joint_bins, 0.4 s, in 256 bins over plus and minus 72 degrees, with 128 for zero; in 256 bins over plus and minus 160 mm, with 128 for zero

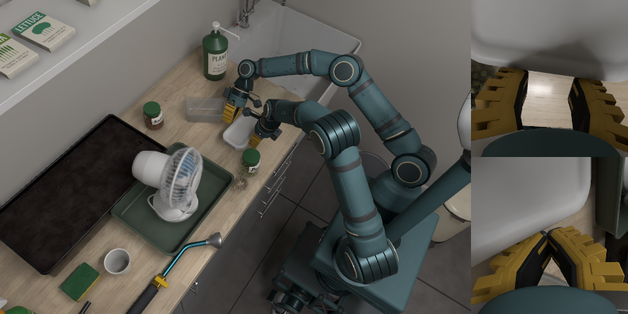R joints 8 58 13 65 12 61 -6, 682 -73 75, -4 66 -75, 2 75 66, 0. L joints -38 48 -12 98 -24 34 46, 550 -74 67, 22 -2 -98, -4 -100 1, 42. Torso joints 124. Camera 248 665 1145, 25 -48 -84, -83 -55 7

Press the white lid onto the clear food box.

125 126 123 117 133 121 150 0 145 126 142 112 125 136 90 118 128
